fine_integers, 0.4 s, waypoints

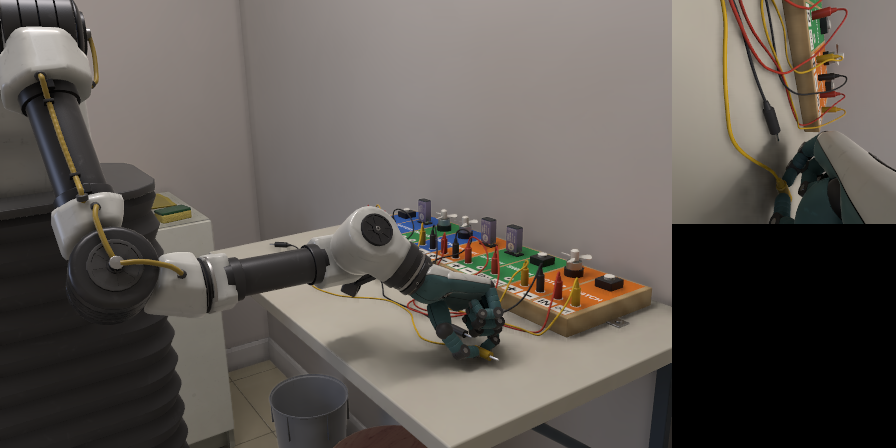R 449 -536 867, 7 -64 -76, 99 11 -1, 1, tips 18 35 106, 18 58 107, 7 44 66, -10 41 59, -21 40 53. Base. Camera -55 -1060 1261, 46 84 -28, 87 -50 -5
44881,-53574,86697,17019,19020,-6286,131,1757,3452,10557,1843,5768,10732,654,4398,6590,-998,4052,5919,-2130,4017,5346,0,0,0

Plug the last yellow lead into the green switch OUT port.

45606,-53552,86747,11605,22076,-4236,13,1864,4045,10368,1968,5133,10469,654,4525,6342,-998,4152,5719,-2142,4141,5130,-15,2,1
